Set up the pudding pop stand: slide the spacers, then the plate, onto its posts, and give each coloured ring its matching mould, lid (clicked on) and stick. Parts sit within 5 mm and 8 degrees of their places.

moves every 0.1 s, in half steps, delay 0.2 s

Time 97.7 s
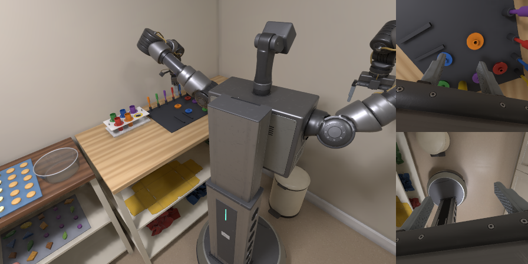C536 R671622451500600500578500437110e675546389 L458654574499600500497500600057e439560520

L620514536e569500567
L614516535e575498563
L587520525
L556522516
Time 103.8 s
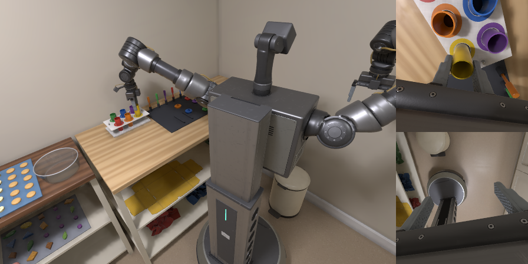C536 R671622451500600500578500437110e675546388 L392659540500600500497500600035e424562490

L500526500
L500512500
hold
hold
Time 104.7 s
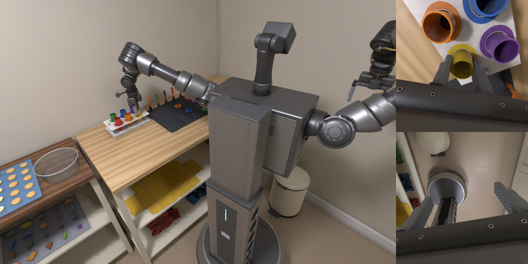C536 R671622451500600500578500437110e675546388 L392668540500600500497500600037e421567491

L500496500
L500480500
L504460500
L516428502
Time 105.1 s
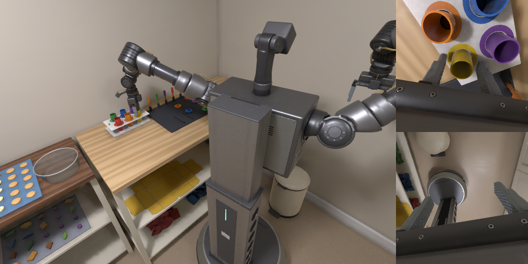C536 R671622451500600500578500437110e675546388 L392668540500600500497500600054e421567491

L533406507500500500480
L562412516
L589436523
L609470529
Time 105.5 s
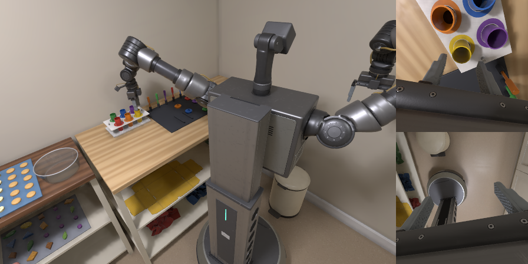C536 R670622451500600500578500437110e675546388 L394659540500600500497500600054e425559489

L616496533
L616516531
L616528531
L616532531
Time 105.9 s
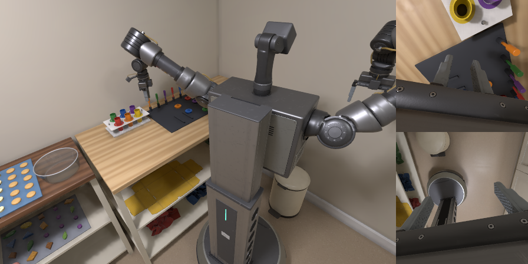C536 R671622451500600500578500437110e675546388 L412648545499600500497500600034e430553488

L616534531
L615534529
L615536529500500498500
L613534529
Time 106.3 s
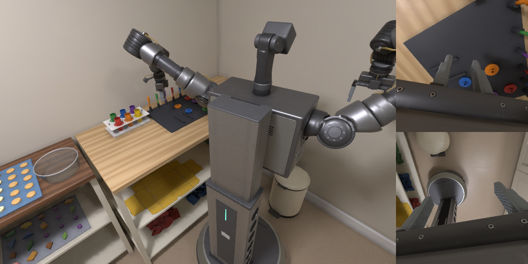C536 R671622451500600500578500437110e675546388 L437653551499600500497500600034e430555495

L613534529
L613534529
L616534531
L616536531e540544598
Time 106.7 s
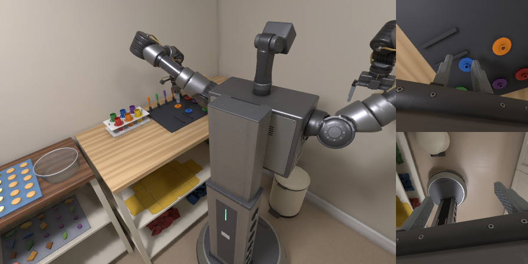C536 R671622451500600500578500437110e675546388 L457659556500600500497500600034e432561510

L613538529e550542597
L609538529e562536594
L603540528e573524585
L582538520500500498500e567512566
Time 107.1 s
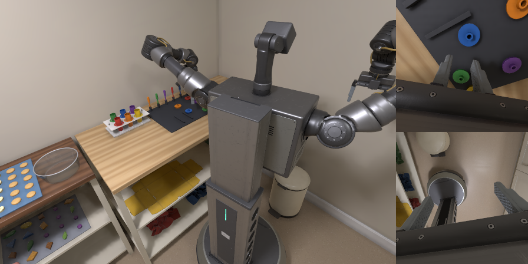C536 R671622451500600500578500437110e675546388 L482667562499600500497500600034e440569529

L556532513e551508543
L527518507e526506521
hold
L502500502
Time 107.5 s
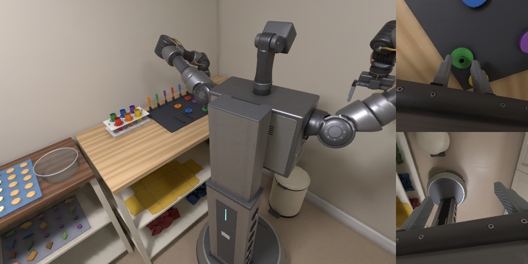C536 R671622451500600500578500437110e675546389 L499675566499600499497501600034e453573543

L500500500
hold
L500504500
L500512500
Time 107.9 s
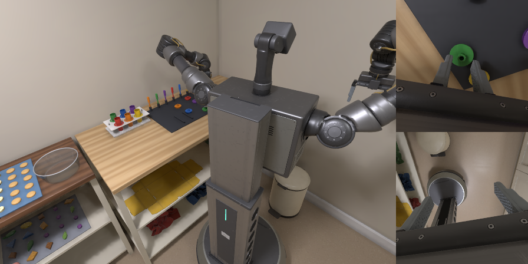C536 R671622451500600500578500437110e675546388 L500676567500600500497500600034e454573544

L500520498
L500526498
L500524500
L500520500
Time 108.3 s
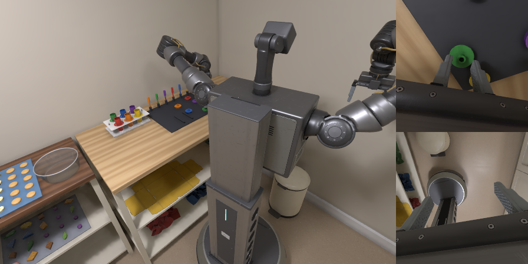C536 R671622451500600500578500437110e675546388 L500678566500600500497500600034e454574545

L500512500
hold
hold
L500500500500500500475
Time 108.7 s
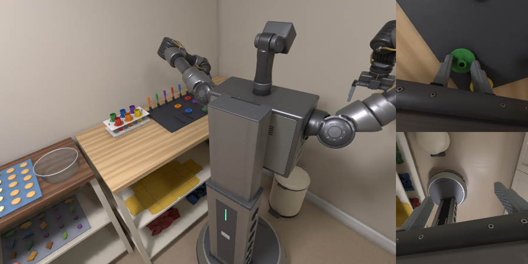C536 R671622451500600500578500437110e675546388 L500682566500600499497501600034e455576546

hold
hold
hold
hold
hold
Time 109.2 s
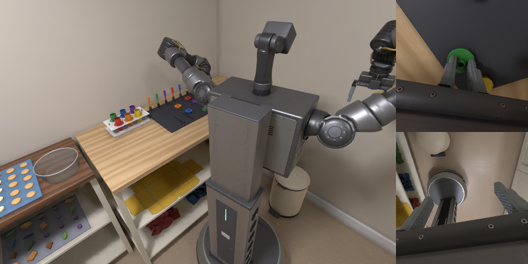C536 R671622451500600500578500437110e675546388 L500682566500600500497500600015e455576546

L500498500
L500482500
L498464500
L483454496
L463454488500500502500
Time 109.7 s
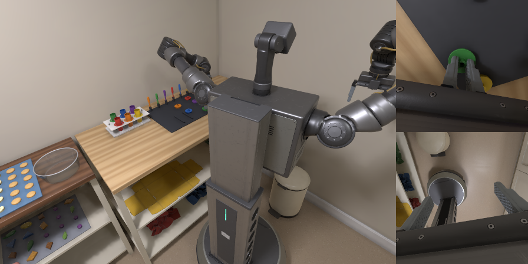C536 R671622451500600500578500437110e675546388 L500680567500600500497500600015e455576546

L430458481500498502500
L403466476500496504500
L386474469499496506500e432484420
L380476466499496506500e449462415
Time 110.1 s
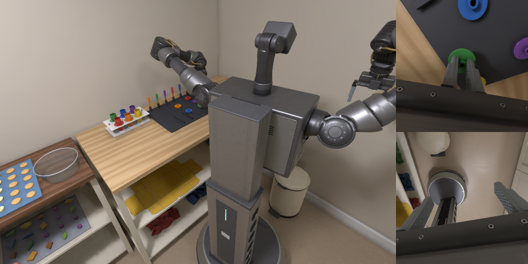C536 R671622451500600500578500437110e675546388 L491671564500600500496500600015e446573538

L378474466499494506500
L378474468499494506500
L376476466499496506500
L376476468499496506500
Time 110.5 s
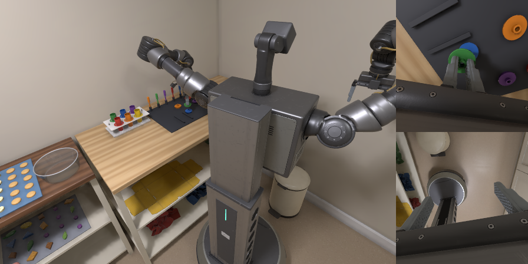C536 R671622451500600500578500437110e675546388 L468667558497600499493500600015e434568522

L378476468501496506500
L378476468501496506500
L382476468499496506500
L380476470499496506500
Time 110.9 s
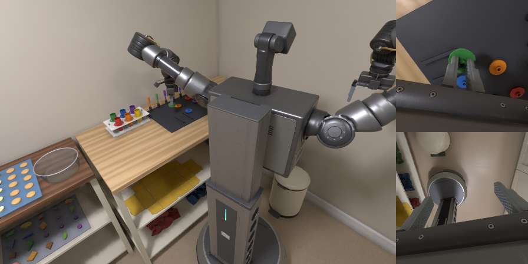C536 R671622451500600500578500437110e675546388 L446663553494600499490500600015e430560505

L380476470499496506500
L378478470501494506500
L378476468
L380476468500496504500
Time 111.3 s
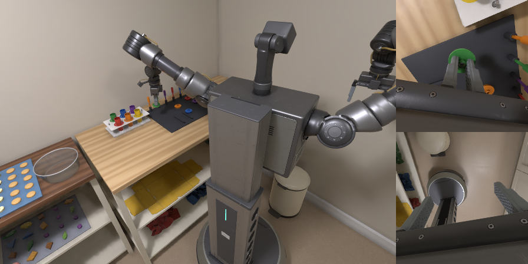C536 R671622451500600500578500437110e675546388 L420658546490599498487501599015e428557495

L382476468499496506500
L380478468499494506500
L378480468499494506500
L378482470499494506500
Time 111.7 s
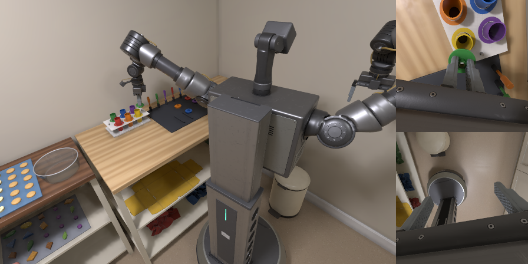C536 R671622451500600500578500437110e675546388 L396653540488599498484500599015e428556490

L378490468499496506500
L380498470501496506500
L407512477501498506500
L440524486
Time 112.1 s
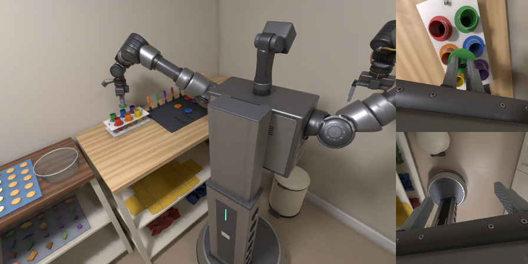C536 R671622451500600500578500437110e675546388 L372650534485599497481500598015e426559492

L473522495
hold
hold
hold
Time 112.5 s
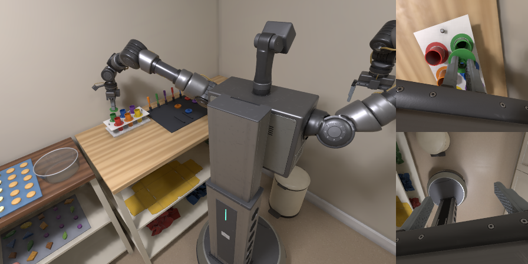C536 R671622451500600500578500437110e675546388 L360653531483598497480500598015e423566496

hold
L494514499
L487526495
L488528497500500498500
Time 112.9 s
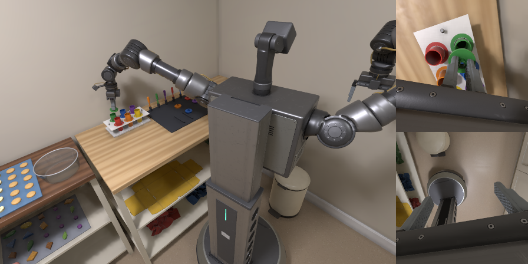C536 R671622451500600500578500437110e675546388 L361653531482598497480500598015e423566496

L490522497
L494514499
L496508498
L494502497
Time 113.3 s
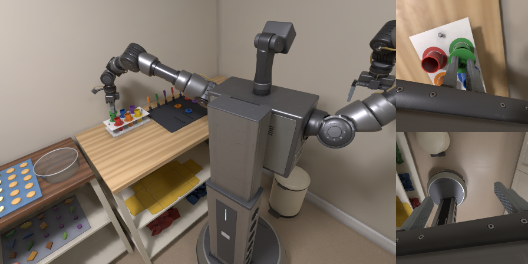C536 R671622451500600500578500437110e675546388 L358659531484599497480500598015e421570497

L492500497
L494502499501500492500
L496506500502500484500
L498508500506498477500
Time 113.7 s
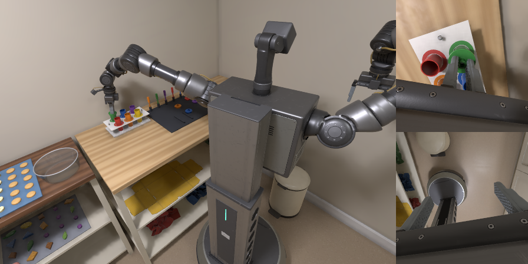C536 R671622451500600500578500437110e675546388 L357659530484599497480500598015e421571497

L500506500506500475500
L500502500504500483500
hold
hold
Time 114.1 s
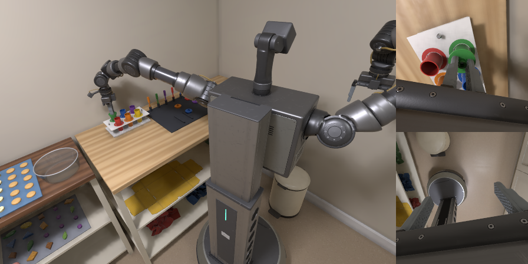C536 R671622451500600500578500437110e675546388 L357661530499600500480500598015e419578501

hold
hold
L500508500
L498516500
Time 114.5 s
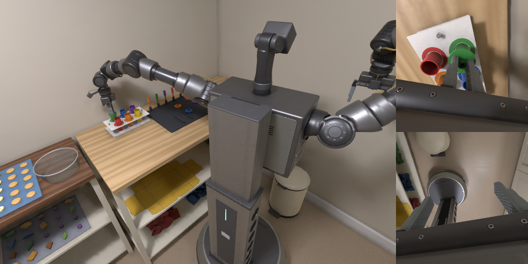C536 R671622451500600500578500437110e675546388 L357660530500600500480500598015e419579502

L498522500
L498530502
L498532502
L498536504
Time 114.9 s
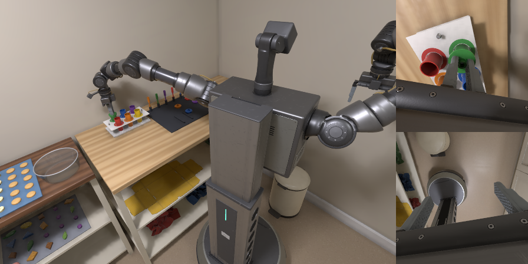C536 R671623451500600500578500437110e675546388 L357661530499600501479499598015e419580502

hold
L496538504
hold
hold
